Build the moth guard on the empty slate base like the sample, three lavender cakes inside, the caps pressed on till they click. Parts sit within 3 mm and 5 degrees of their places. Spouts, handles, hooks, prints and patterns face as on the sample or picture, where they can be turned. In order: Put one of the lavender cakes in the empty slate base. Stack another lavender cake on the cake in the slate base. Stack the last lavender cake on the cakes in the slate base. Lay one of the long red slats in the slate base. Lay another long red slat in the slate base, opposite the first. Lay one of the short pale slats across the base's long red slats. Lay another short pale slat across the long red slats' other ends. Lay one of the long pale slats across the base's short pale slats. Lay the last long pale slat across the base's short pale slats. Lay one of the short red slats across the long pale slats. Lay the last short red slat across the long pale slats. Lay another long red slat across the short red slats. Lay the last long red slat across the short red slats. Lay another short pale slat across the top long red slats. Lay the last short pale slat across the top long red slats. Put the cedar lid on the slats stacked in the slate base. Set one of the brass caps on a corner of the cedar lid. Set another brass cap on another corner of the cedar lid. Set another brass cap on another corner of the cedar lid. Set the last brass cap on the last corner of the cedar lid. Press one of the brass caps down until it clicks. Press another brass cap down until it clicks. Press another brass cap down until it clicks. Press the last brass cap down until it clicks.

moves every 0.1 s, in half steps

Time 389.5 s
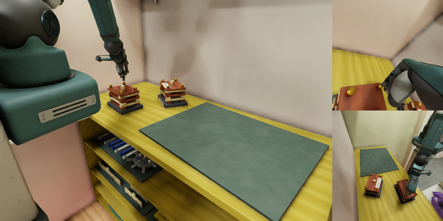C525 R443570507501599514509486599000t521544581i517547624m506543575e439450421

R501508498
R501518498
R500524500
R499530497i500499500
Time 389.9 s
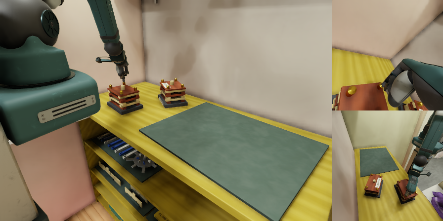C525 R443572507501599515509485598000t521544581i518545624m506543575e439451422

R501536496
R500542496i500502501
R500542494i499504501
Ri499507502
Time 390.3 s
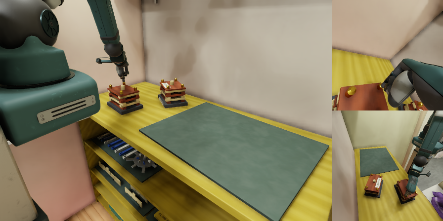C525 R443572507501599517509483598000t521543581i518543623m506543575e439452423

R500542494
Ri498509503
R500540496i498510503
R500530496
R501518496
R501496498i498510503
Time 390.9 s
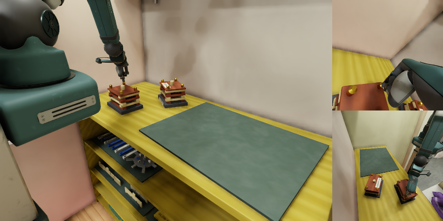C525 R443572507501599516509484598000t521543581i518545623m506543575e439451422

R498472495i499508502
R479464481498496499500
R457472462498492499500i500499500
R445488455500490500500i500498500
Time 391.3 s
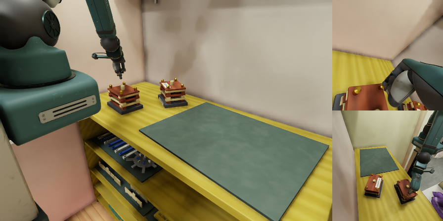C525 R438567502501599514506486599000t521544581i517549625m506543575e437445418

R446500457500490500500
R454510465500492500500
R467518474500494500500
R481520488
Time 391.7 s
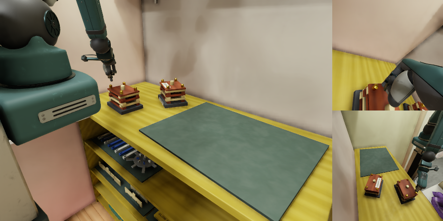C525 R429568495500599514500486599000t521544581i517547624m506543575e433443416

R493516497
R496510499
R498504499500500500500
hold
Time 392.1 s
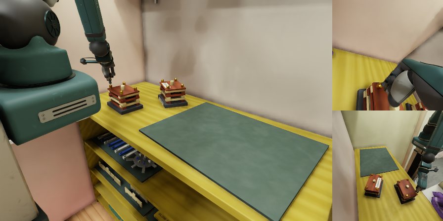C525 R428571494500599514500486599000t521544581i517547624m506543575e433444417

hold
hold
R500506500
R500512500
R499518502
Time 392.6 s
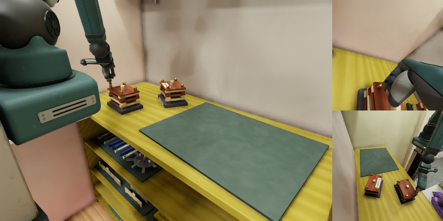C525 R428572494500599515500485599000t521544581i518546624m506543575e433445418

R500522500
R501530498i500502501
R501538498
R500542496
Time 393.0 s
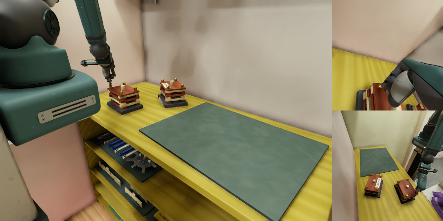C525 R428572495499599516500484599000t521544581i518543623m506543575e433447419

R500548494i499505502
Ri499506502
Ri499507503
hold
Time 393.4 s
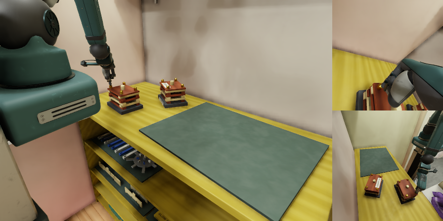C525 R428572495499599517500483599000t521543581i518543623m506543575e433447419

R500548494
R500546494i498510503
R499534491i498512504
R499518491i498513504
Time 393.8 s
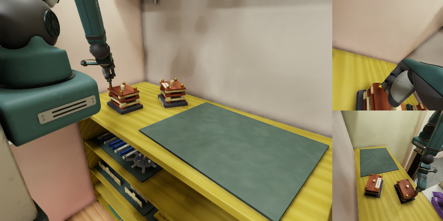C525 R428572495499599516500484599000t521544581i518545623m506543575e433447419

R500494494
R503468499i498510503
R513446499498502499500i499503501
R529442492500506500500i500497499
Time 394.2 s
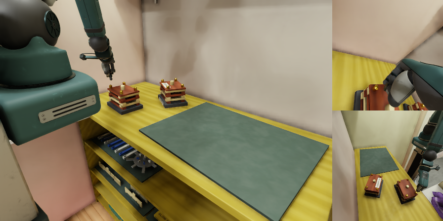C525 R429566494500599514500486599000t521544581i516556627m506543575e433441414

R553462486500510500500i501494498
R572482485500514500500i501494498
R584490483498516499500i501496499
R585490480500518500500i501496499
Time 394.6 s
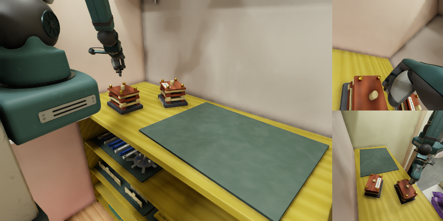C525 R442560491501599514510486599000t521544581i517549625m506543575e439437410

R585490480500518500500
R585492482500518500500i500499500
R585492482498516499500
R585492482501516498500
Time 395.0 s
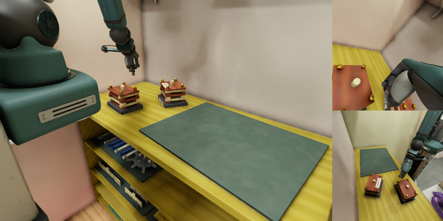C525 R462558488503599513524486596000t521544581i517547624m506543575e445435407

R576492482501516498500
R564494484500514500500
R547494490
R529498492498504499500i500501500
